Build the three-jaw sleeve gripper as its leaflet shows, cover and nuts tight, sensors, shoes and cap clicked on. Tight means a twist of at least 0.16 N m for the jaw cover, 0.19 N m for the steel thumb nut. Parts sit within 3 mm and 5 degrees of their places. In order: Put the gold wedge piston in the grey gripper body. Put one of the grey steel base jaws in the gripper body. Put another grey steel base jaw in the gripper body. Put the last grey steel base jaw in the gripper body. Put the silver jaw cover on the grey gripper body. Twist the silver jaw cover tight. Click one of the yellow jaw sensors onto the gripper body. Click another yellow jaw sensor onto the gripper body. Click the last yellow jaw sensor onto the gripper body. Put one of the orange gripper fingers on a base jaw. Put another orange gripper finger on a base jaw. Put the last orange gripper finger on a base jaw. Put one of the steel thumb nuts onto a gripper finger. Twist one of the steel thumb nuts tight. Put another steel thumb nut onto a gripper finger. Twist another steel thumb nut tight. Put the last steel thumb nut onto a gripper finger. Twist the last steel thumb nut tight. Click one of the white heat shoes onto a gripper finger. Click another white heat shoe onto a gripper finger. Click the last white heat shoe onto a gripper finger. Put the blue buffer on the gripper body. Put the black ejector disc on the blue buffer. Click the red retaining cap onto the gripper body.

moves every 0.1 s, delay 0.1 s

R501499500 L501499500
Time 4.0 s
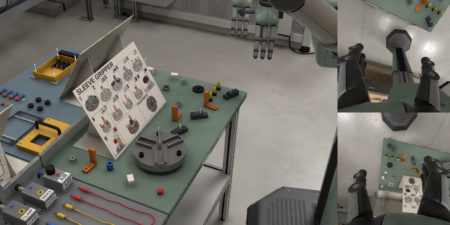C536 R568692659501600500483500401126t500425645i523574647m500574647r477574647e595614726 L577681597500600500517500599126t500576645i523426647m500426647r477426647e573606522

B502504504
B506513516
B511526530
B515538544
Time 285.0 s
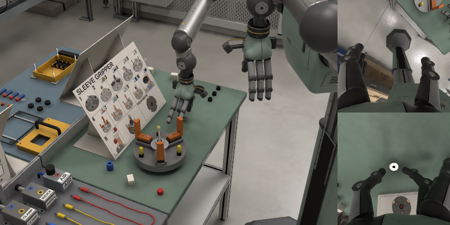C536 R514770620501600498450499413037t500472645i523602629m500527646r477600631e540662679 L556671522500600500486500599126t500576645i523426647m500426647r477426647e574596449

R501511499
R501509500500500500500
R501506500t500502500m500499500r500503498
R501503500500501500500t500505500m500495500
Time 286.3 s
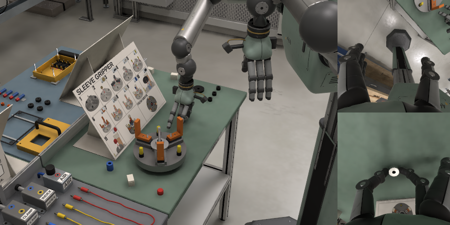C536 R514775620501600498451498413020t500480645i523599632m500518647r477600632e540665678 L556671522500600500486500599126t500576645i523426647m500426647r477426647e574596449

Ri500493505r500493505
Ri500493505m500486495r500493505
Rt500509497i500493504r500493504
Ri500493504r500493504
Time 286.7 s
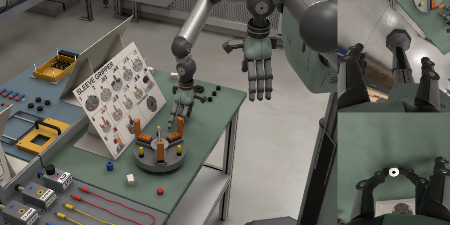C536 R514776620501600498451498413020t500480645i523591638m500518646r477591638e540665678 L556671522500600500486500599126t500576645i523426647m500426647r477426647e574596449

Ri500494503m500485495r500494504
R501498499t500510497i500494503r500493503
R501495499i500494503r500495502
R500489498i500495502m500484494r500498501
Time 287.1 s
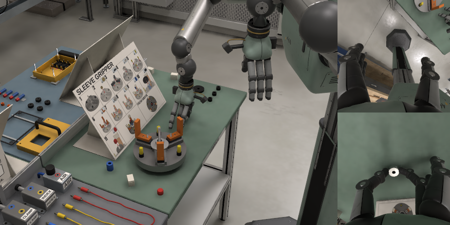C536 R514775620501600498451498413019t500480645i523583642m500518646r477583643e540665678 L556671522500600500486500599126t500576645i523426647m500426647r477426647e574596449

R496475492500499500500i500496502r500497501
R491461484500498500500t500510496
R487456478500497500500t500511496e485480488
R485458475500497500500e482480483
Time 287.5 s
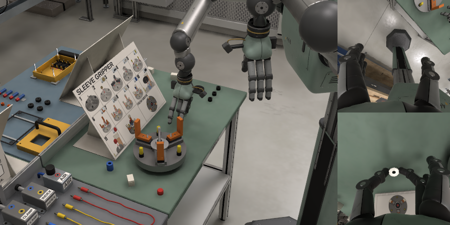C536 R512765616500600497452498412019t500481645i523578645m500518646r477578645e539662677 L556671522500600500486500599126t500576645i523426647m500426647r477426647e574596449

R481459471500496500500e478476476
R480462470501496500500e475469469
R477463468501496500500e475464465 Le498500500
R476466465501495500500e477462460
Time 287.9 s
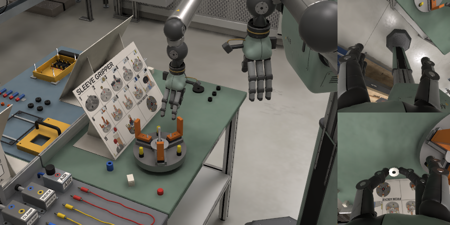C536 R504748605500600498457498410019t500481645i523578645m500518646r477577645e530650668 L556671522500600500486500599126t500576645i523426647m500426647r477426647e574595449

R475468463500495500500e481462457
R473472461500495500500e484470456
R472487459501494500500
R471504457500493501500
